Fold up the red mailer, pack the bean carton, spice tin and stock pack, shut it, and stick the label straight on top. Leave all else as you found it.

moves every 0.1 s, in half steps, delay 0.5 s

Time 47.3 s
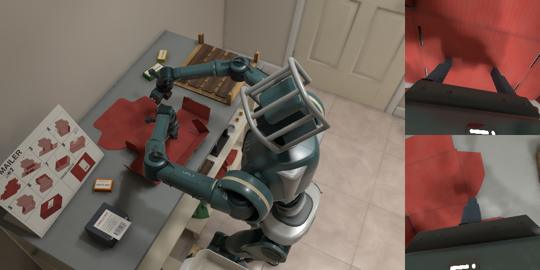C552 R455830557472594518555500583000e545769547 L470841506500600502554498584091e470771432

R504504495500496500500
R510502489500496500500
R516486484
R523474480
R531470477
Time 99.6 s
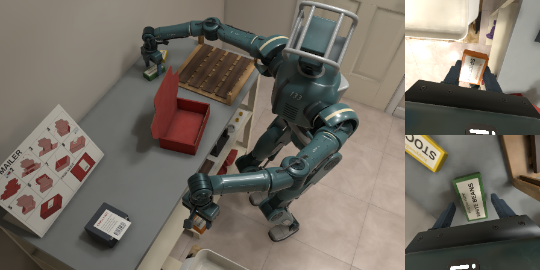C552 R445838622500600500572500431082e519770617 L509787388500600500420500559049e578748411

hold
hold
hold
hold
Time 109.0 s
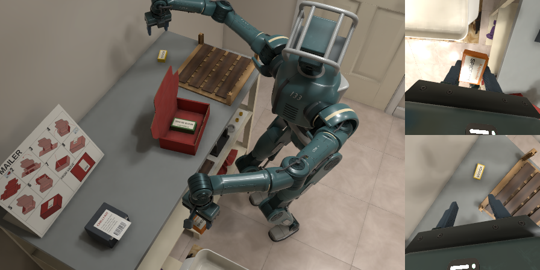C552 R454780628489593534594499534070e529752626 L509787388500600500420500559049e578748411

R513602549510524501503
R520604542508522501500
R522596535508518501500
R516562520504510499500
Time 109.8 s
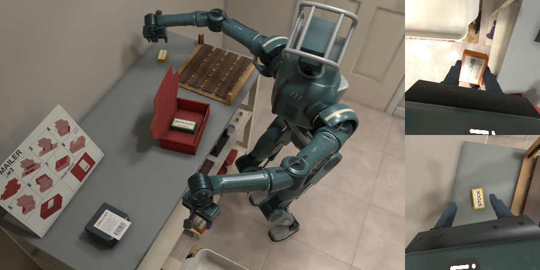C552 R452817653505586551600500491076e525764624 L509787388500600500420500559049e578748411

hold
R501530503500502500500
R503562505500504500500
R503572503
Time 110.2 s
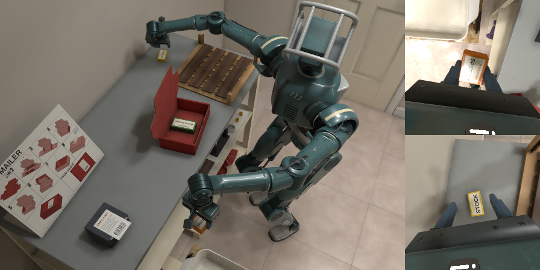C552 R454823655507585552599499488076e525765624 L509787388500600500420500559049e578748411

R502560501500502500490
R502546501
R500536500
R500520500
R500506500
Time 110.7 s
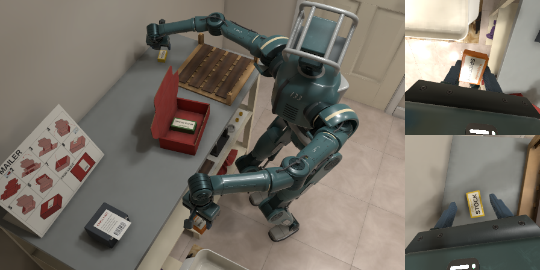C552 R454831656508585552599499487076e523769622 L509787388500600500420500559049e578748411

hold
R500500500500500500465
hold
hold
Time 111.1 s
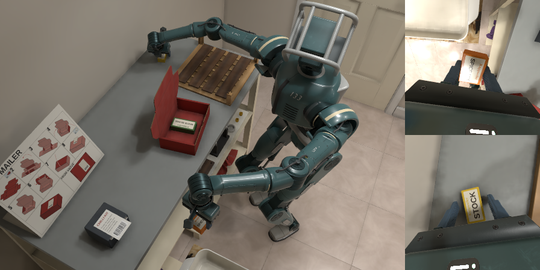C552 R454840656508585552599499486066e522772621 L509787388500600500420500559049e578748411

hold
hold
hold
hold
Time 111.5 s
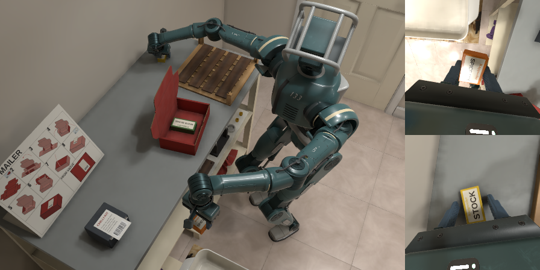C552 R454840656508585552599499486056e522772621 L509787388500600500420500559049e578748411

hold
R500482500 L504516544500510500500
R500462500 L509530585500522500500
R502440501 L515538608500528500500
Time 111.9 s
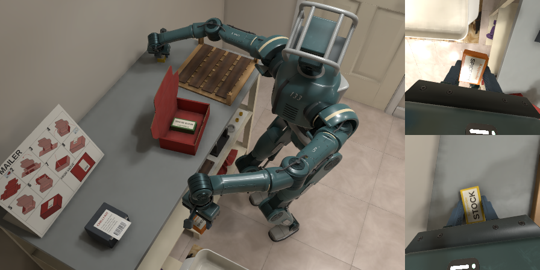C552 R454840656508585552599499486039e522772621 L509787388500600500420500559049e578748411

R504432508 L514538610503526499500
R513442542 L514540610503526499500
R525456582 L512538609503526499500
R532464606 L513536608502528501500
R532466601502500501500 L512538609502528501500e487504508
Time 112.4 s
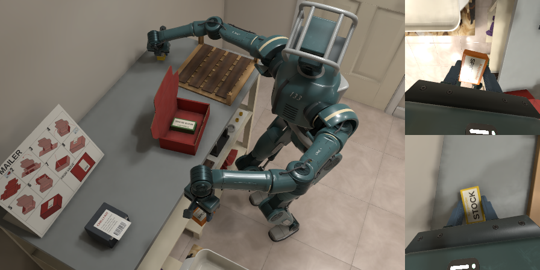C552 R454835655508585552599499486039e523770622 L509790399500600499426501567049e582749408

R521478564 L513538608500526500500e478506514
L513534601501524498500e472506520
L508522566503516499500e481512513
L503508522e494502504
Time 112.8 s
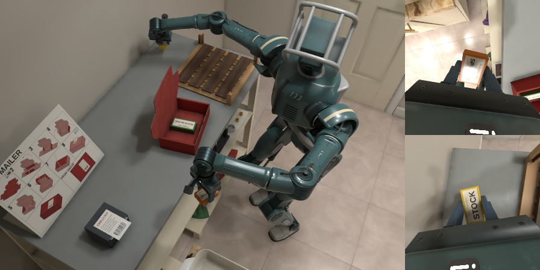C552 R459823670508585552599499486039e528766627 L512799425500600500442500581049e583753405

hold
hold
hold
hold
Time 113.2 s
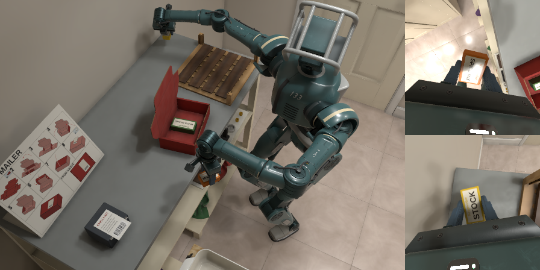C552 R461820678508585552599500486039e529766629 L514806444500600500456501590049e579754408

B500501499
B500501495
B500502490
B500502488
B501501491
hold
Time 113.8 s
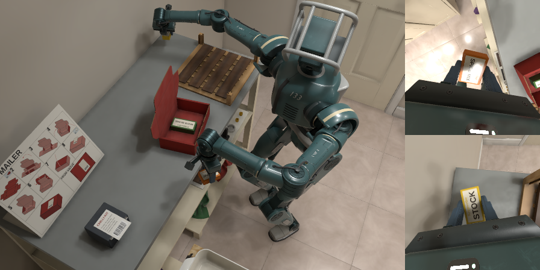C552 R461820678508585553599500486039e529766629 L514806444500600500456500590049e579754408

hold
R500500500 B500500500
B500501499
L500500500 B500501498
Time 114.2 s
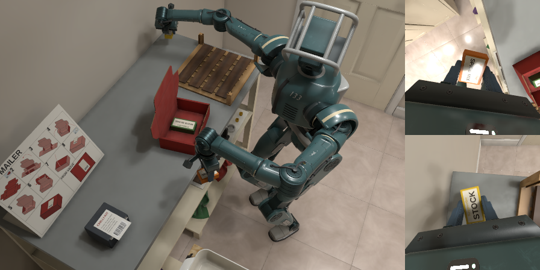C552 R466820681509585552599500483039e532766630 L512806446500600500458500591049e576754409

B500501497
B500500496
B500501495
B500501495
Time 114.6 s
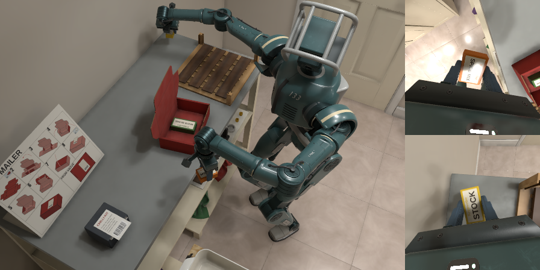C552 R466820681509585552599500483039e532766630 L512806447500600500459500591049e576754409

B500501495
B500501495
B500501494
B500501493
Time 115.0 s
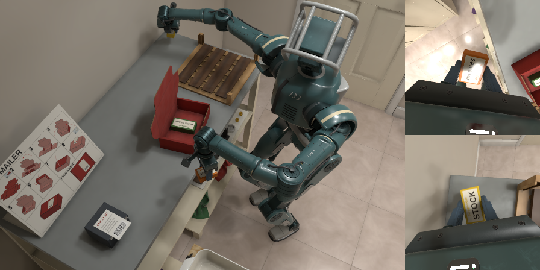C552 R467820683510585552598500482039e534766631 L511806447500600500460500591049e575754409

B501501493
B501501492
B500501492
B500502492
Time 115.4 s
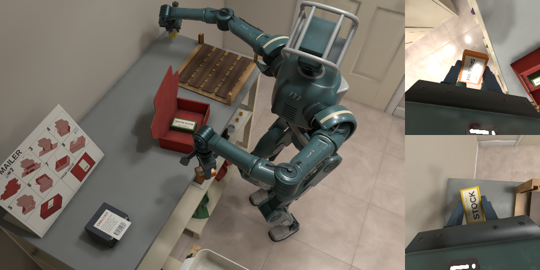C552 R470820684511585552598500481039e535766632 L510806449500600500461500592049e573754409

B500502492
B501502491
B501501491
B501501491
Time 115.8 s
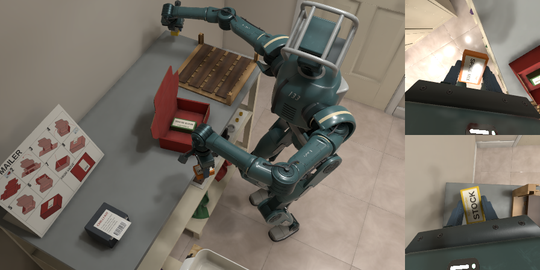C552 R473820687512585552598500478039e538766633 L508806451500600500463500593049e570754410

B500501491
B500502491
B500502490
B500502490
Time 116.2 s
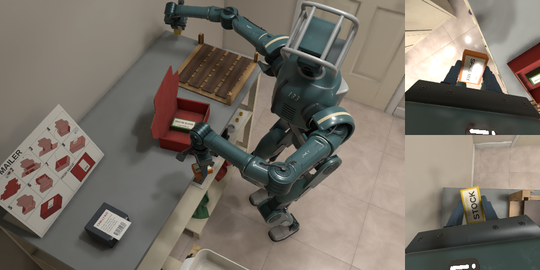C552 R478820690513585551597500476039e541766634 L507806452500600500465500594049e568754410

B501501491
B501501491
B501502491
B500502491
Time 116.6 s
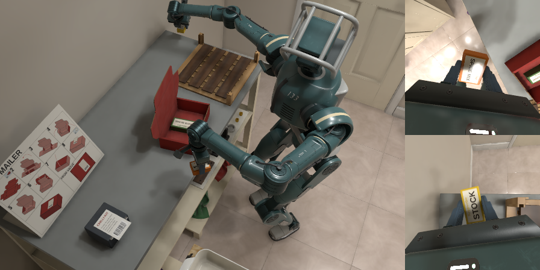C552 R482820693514585551596500474039e544766636 L505806455500600500468500595049e565754411

B500502492
B500501492
B500501492
B500501492
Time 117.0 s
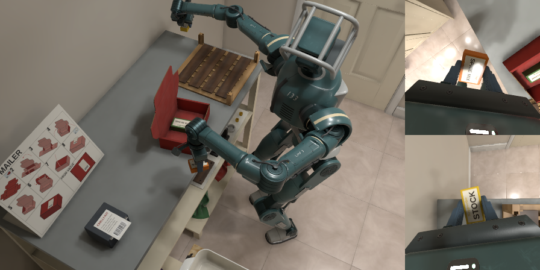C552 R487820696516585551596500471039e547766637 L503806457500600500470500596049e562754412

B501501492
B501501493
B500501493
B500501494
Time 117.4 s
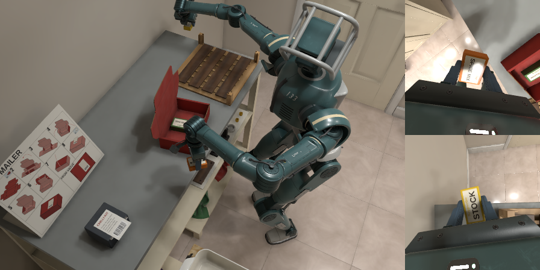C552 R491820698517585550595500469039e550766638 L502806459500600500473500596049e559754412

B500501494
B500501495
B500501496
B500501496
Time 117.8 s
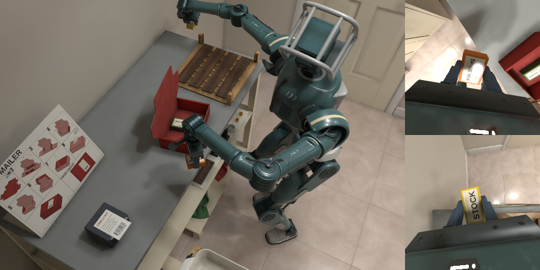C552 R495820700518585550594500467039e552766639 L501806461500600500475500597049e557754413

B501501497
B501501497
hold
B500500498
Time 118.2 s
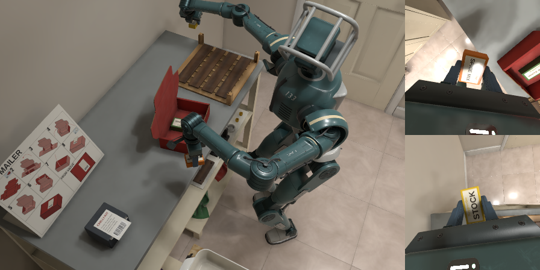C552 R498820702519585550594500465039e554766640 L500806463500600500476500597049e555754414

hold
B500500497
B500502489
B501505474
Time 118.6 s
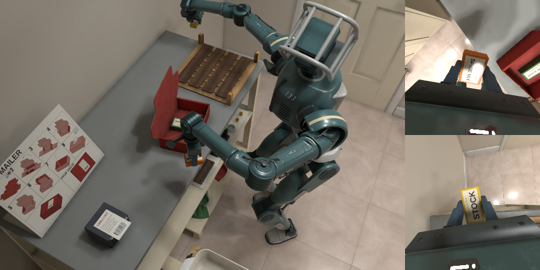C552 R500820703519585549593500464039e555766640 L499806464500600500477500597049e554754414

B502507458
B503509445
B504511434
B504513428
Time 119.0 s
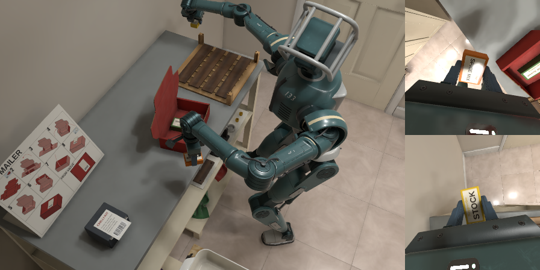C552 R501820704520585549593500464039e556766640 L498806464500600500478500598049e553754414

B504513425
B504512428
B504511432
B503510440
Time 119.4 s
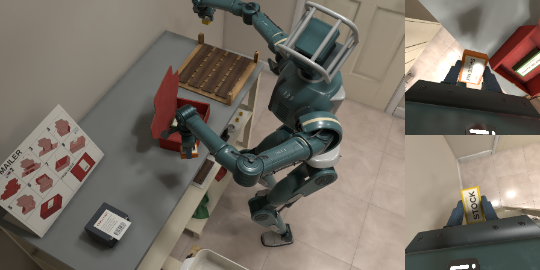C552 R525820714526585546588500452039e574766644 L492806477500600500491500600049e538754421

B502508452
B502506466
B501503482
hold
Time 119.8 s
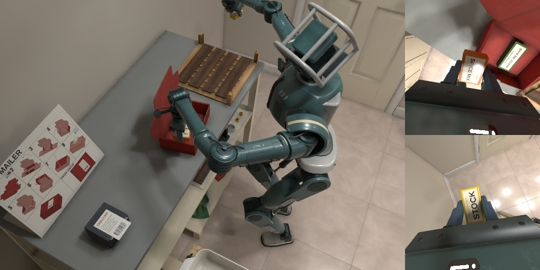C552 R562820723534585541577500436039e595766645 L486806496500600500509500600049e522754431

hold
hold
hold
L498528506500502500500
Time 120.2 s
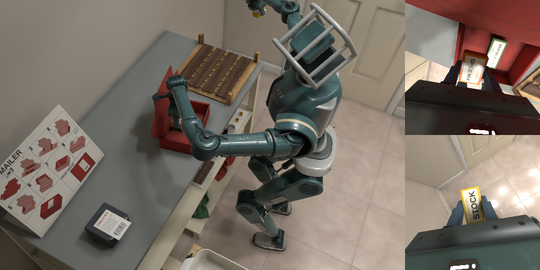C552 R593820725540585535567500425039e614766643 L483806513500600500525500597049e509754443

L499552510
L500544506
L499518502
hold
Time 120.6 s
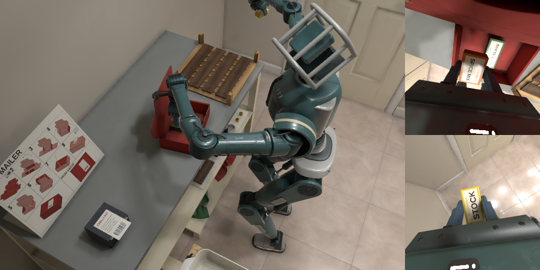C552 R594820725540585535566500425039e614766643 L483806513500600500525500597049e509754443

hold
L500528500
L499556502
L500574500
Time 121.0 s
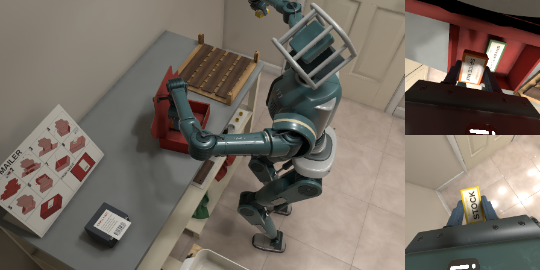C552 R594820725540585535566500425039e614766643 L483814514500600500526500597049e509758444

L500574500
L502572501
L502564501
L502548501
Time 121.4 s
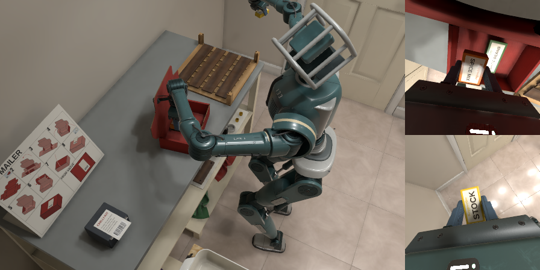C552 R594820725540585535566500425039e614766643 L483818514500600500526500597049e508760445

L500534500
L500516500
L500506500
hold
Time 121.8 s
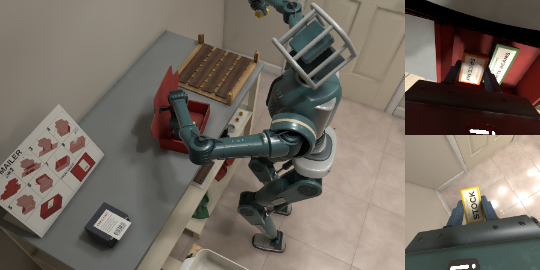C552 R594820725540585535566500425039e614766643 L483831514500600500525500597049e508766445

hold
R466496468 L500504500500500500510
R433494435 L500500500500500500506
R417492415500498500500 L500482500
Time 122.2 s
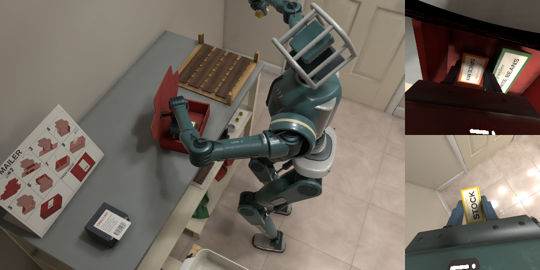C552 R594820725540585535566500425039e614766643 L483838514500600500525500597049e508770446

R422492413498496499500 L500458500
R427494410498494499500 L500436500
R428494406500494500500 L498424499
R430494405500492500500 L498418499e503452499
R433494404497490501500e485492501 L503420492e504454493
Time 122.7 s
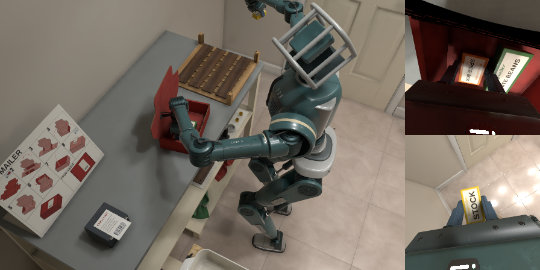C552 R585819717540585536567500425039e616765644 L483839514500600500525500597055e508769446

R436496403497488501500 L518434460
R438494401498486499500 L533452420
R439494399500482500500 L540464398
R440494402500482500500 L539468403
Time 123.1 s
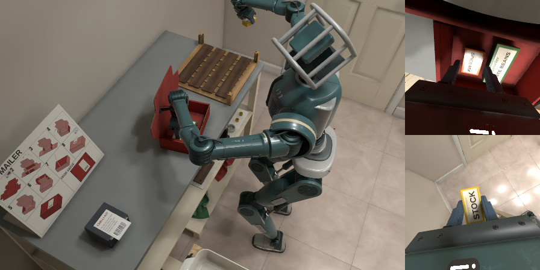C552 R570818698538584538570500428039e616765644 L483825515500600501526499597055e508762445

R442498403500478500500 L527480439
R442498401498476499500 L512492477
R443498399498474499500
R443496399498472499500e447490489
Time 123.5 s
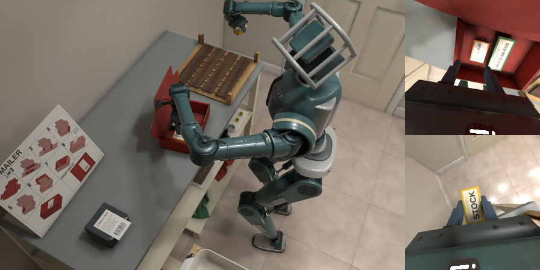C552 R557817678534585540576500435039e612763643 L487812504500600501526500597055e512757430

R445496399500468500500e446486486
R445496399500466500500
R445498399500464500500
R445496399500462500500
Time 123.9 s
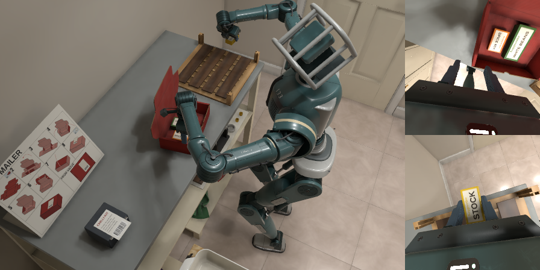C552 R545816657527585546586500449039e603763642 L492809493500600501526499597055e516756422

R446496398500458500500
R446498396500456500500
R446498396498452499500
R444498395497450501500e442488464
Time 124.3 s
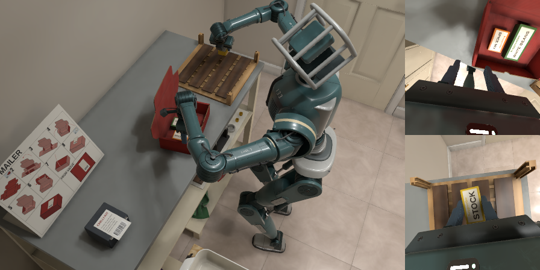C552 R535816639518585550594500467039e595761640 L492809493500600500526500597055e516756422

R446498396499448502500
R447498394500446500500
R445498393500444500500
R445498393499444502500
